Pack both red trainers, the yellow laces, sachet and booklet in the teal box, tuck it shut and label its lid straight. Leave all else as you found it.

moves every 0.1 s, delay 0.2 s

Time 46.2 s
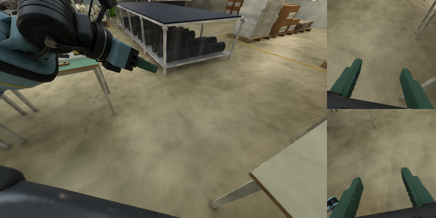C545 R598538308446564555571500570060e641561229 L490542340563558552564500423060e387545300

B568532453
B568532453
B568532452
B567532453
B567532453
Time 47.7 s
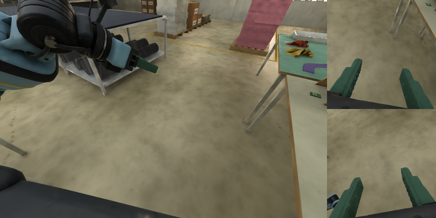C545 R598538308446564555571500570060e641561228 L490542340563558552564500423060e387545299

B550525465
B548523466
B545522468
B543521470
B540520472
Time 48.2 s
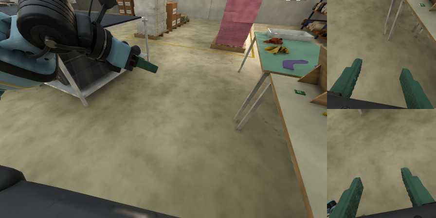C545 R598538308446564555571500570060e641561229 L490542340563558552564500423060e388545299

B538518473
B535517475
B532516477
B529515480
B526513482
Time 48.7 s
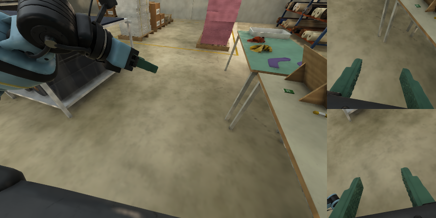C545 R598538308446564555571500570060e641561228 L490542340563558552564500423060e387545299

B523512484
B520510485
B517509488
B514507490
B510505493
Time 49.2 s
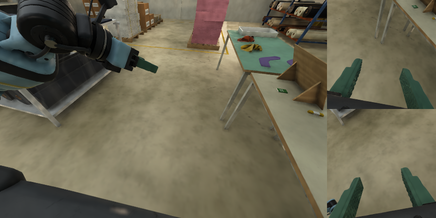C545 R598538308446564555571500570060e641561228 L490542340563558552564500423060e387545299

B507504495
B504502497
hold
hold
hold
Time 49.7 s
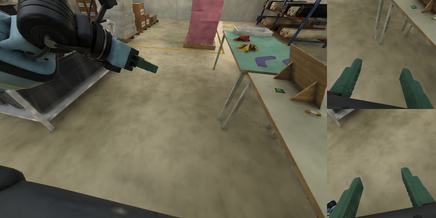C545 R598538308446564555571500570060e641561228 L490542340563558552564500423060e387545299

hold
hold
hold
hold
hold
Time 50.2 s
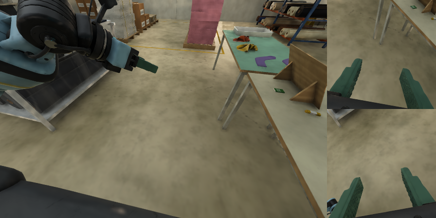C545 R598538308446564555571500570060e641561229 L490542340563558552564500423060e387545299

B501501499
B503502497
B505504494
B507507490
B510509487
B512511485
B515513482
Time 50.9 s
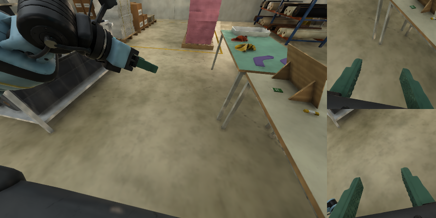C545 R598538308446564555571500570060e641561229 L490542340563558552564500423060e387545300

B517515479
B519517476
B521518474
B523520471
B525522469
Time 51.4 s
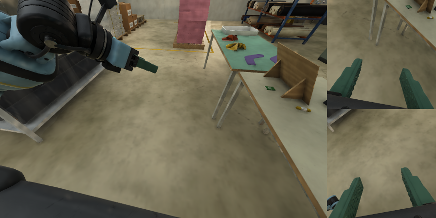C545 R598538308446564555571500570060e641561229 L490542340563558552564500423060e387545300

B527523467
B530525464
B531526462
B533528459
B535529457
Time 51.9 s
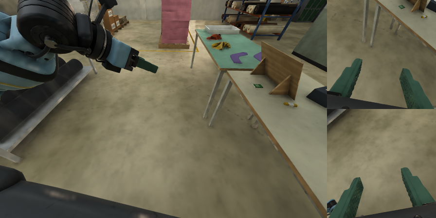C545 R598538308446564555571500570060e641561229 L490542340563558552564500423060e387545300

B536530456
B537531454
B539532453
B540533452
B541534450
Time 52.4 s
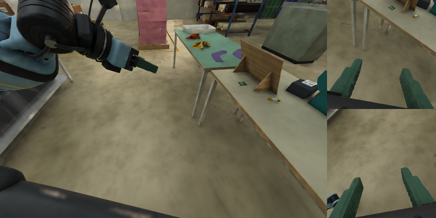C545 R598538308446564555571500570060e641561229 L490542340563558552564500423060e387545300

B542535448
B543536447
B545537446
B546537445
B545537446
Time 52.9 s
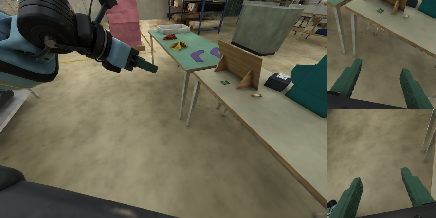C545 R598538308446564555571500570060e641561229 L490542340563558552564500423060e387545300

B545537445
B546538444
B546538443
B546538444
B547538444
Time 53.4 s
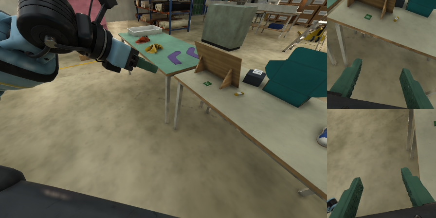C545 R598538308446564555571500570060e641561229 L490542340563558552564500423060e387545300

B546537444
B546537444
B545537445
B544536447
B543536447
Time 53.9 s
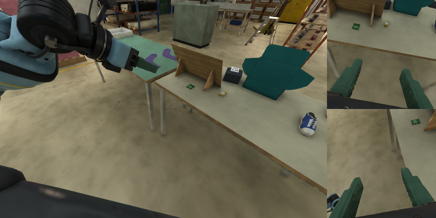C545 R598538308446564555571500570060e641561229 L490542340563558552564500423060e387545300

B543536448
B542535450
B541534450
B539532452
B538531454
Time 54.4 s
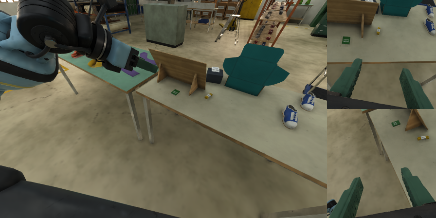C545 R598538308446564555571500570060e641561229 L490542340563558552564500423060e387545300

B536530456
B535529457
B533528459
B532527461
B530525463
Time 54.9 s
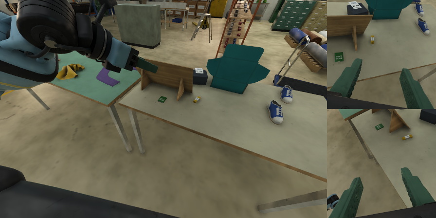C545 R598538308446564555571500570060e641561228 L490542340563558552564500423060e387545299

B528524465
B525522468
B523521471
B521519474
B520517476
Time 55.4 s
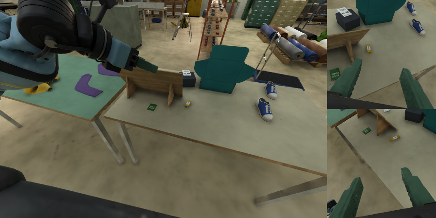C545 R598538308446564555571500570060e641561228 L490542340563558552564500423060e387545299

B518515478
B515513481
B513511484
B510509487
B508507490
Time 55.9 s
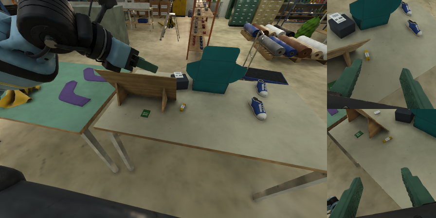C545 R598538308446564555571500570060e641561228 L490542340563558552564500423060e387545299

B506505493
B504503495
hold
hold
R499500500500501500500
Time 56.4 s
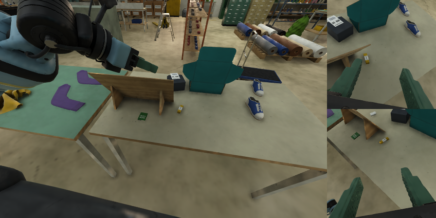C545 R598538308446564555571500570060e641561228 L490542340563558552564500423060e387545299

R493504506500504500500
R485509514500508499500
R477514522500512498500
R471517526500515498500
R468521529500517497500
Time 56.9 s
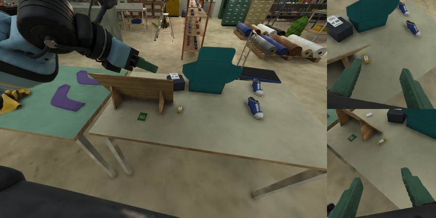C545 R594540311450565558576500565060e640561230 L490542340563558552564500423060e387545300

R468523530499518497497
R467526530499519497500
R468527529499518497500
R469528528499517497500
R470529527499517497500
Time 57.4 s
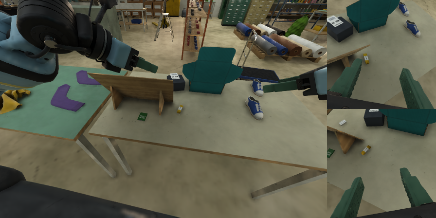C545 R578552327474567569592496538057e633565247 L490542340563558552564500423060e387545300

R470531526499517497500
R471532526499517496500
R471533525499516496500e465505531
R472533524499516496497e470493528
R473534523500515497500e473485526
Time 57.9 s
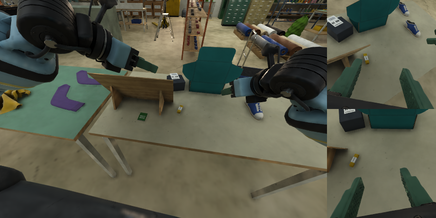C545 R561568342501570572599491507057e616571267 L490542340563558552564500423060e387545300

R473536523501514497500e471483525
R474536522502513496500e468484524
R475536521503512496500e464485522
R475537521504510497500e463488519
R475538522505508499497e462489517
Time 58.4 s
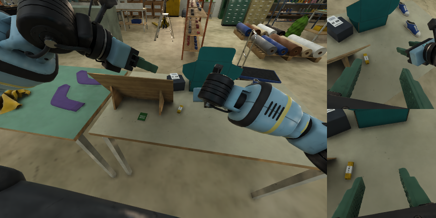C545 R545587355526568569597485479054e599564282 L490542340563558552564500423060e387545299

R475539523507503501500e465492513
R475536525508498503500e470496509
R477532525507493506500e480505504
R480529523506490508500e490509501
R485521518504490508500e496503500
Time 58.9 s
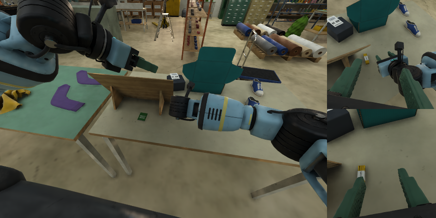C545 R531607368534559573594487467051e579559290 L490542340563558552564500423060e387545299

R490514511502492507500e500502499
R495506506
hold
hold
hold
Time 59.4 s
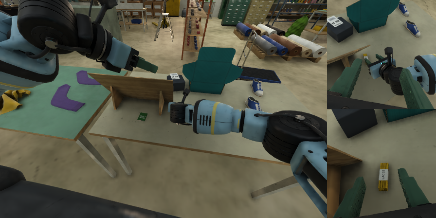C545 R524617376517557581598500480051e576562290 L490543340563558552564500423060e387545300

hold
hold
R501507504
R502515509
R502522513
R503523515500501500500e483509501
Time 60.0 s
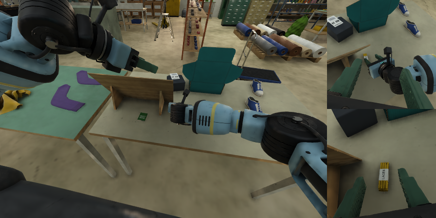C545 R524619377516557580598500480051e575563290 L490543340563558552564500423060e387545300

R502520513e482504502
R502516511e485504500
R502513509
R502512508
R502510509
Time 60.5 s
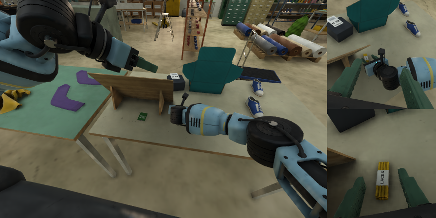C545 R525630384517557580598500479051e567567290 L490542340563557552564500423060e387545300

R502509508
R501506504
hold
hold
R500500500500500500460
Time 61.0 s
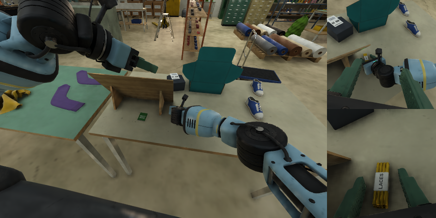C545 R526634388517557580598500479051e561571289 L490542340563558552564500423060e387545299

R500500500500501500460
R500500500500500500460
R500500500500500500470
hold
hold
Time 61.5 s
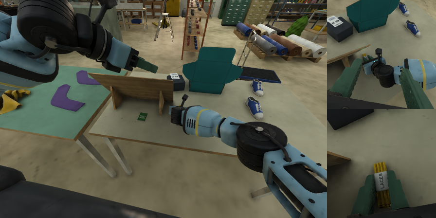C545 R526634388517557580598500479019e561571289 L490542340563558552564500423060e387545300

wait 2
R500489500 L497509503500496500500
R501478499499499500500 L494519507499491501505
R506473493495496502500 L490530511498485502500
R512475484490493503500 L487539515498481502504
R519478476485488505500 L486546517497480502500
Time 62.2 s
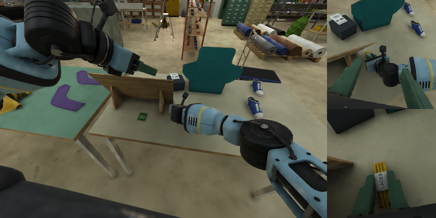C545 R527629388517558580598500479019e564568290 L489546342559558555568500427065e387547299

R522481470483482507500 L484549518497480502503
R524481466484478508500e563470483 L483551518497482502500e501519499
R524483464486477508500 L483550517497484501504e501518498
R525483463489475508500 L482551516497486501500e500520496
R524482464493474509500 L484550515497489501500e500520495
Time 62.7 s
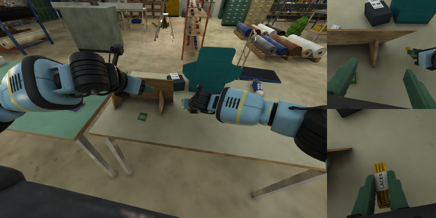C545 R536617374492576564600507505019e593553286 L481571351535563569590499456072e388556299

R524482464497474508500 L485549514498491501500e501518495
R525483463500474507500 L485548514498492501500
R525483462503473506500 L485547513498494501500
R526484459505473505500 L487546512499496501500
R525484457507473504500 L490536509500497501500
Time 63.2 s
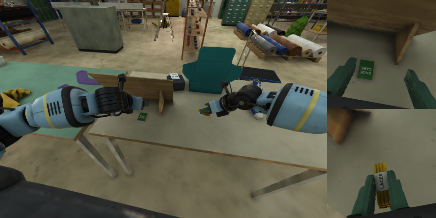C545 R550608354456578543585521548019e619548269 L472599359519567572597499475076e388567296

R524485455509473503500 L493525506500498500500
R523487453511475502500 L496514503
R521489452511476501500 L498505501
R517491455510479500500
R514494461508482500500
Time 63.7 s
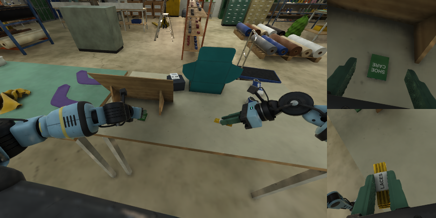C545 R563599330434570527550515585019e635553247 L467616363515568572598500480076e387574294

R511496470506486500500
R508497479505491500500
R504499488503495500500
hold
hold
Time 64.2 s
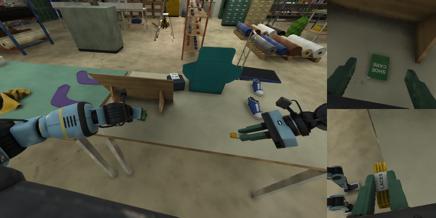C545 R570595312427567517523500597019e641553231 L467616363515568572598500480076e387574293

hold
hold
hold
L501509504
L503518508
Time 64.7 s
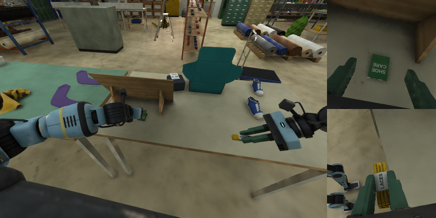C545 R571596310427567516521500598019e641553230 L467616363515568572598500480076e387574294

L504525511e509508504
L504528512e511508504
L504526511
L503520510
L502517508
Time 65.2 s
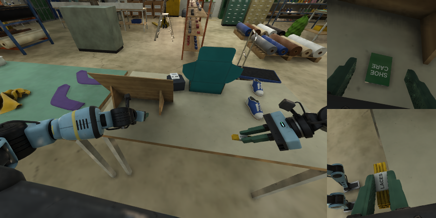C545 R571595310427567516521500598019e641553230 L469628368515568572598500480076e391577295

L502513508
L502512508
L501511507
L501507504
L500504501499501500460
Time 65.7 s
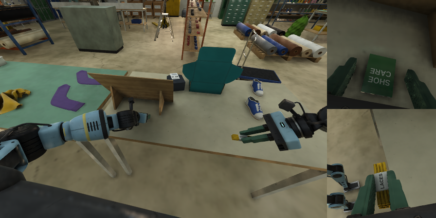C545 R571596311427567516521500598019e641553231 L470636373515568572598500480076e396582296

L500504501499501500460
L500504501499500500460
L503504500500500499460
R501500501 L503504500500501499460
L502504500499501499490
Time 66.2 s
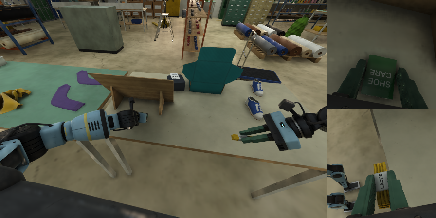C545 R571596311427567516521500598019e642553231 L470636374514568572598501480045e397582296

L501504500499500499490
L501504500499500499490
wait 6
L501494500
L502483499499502500500
L504471494499506500500
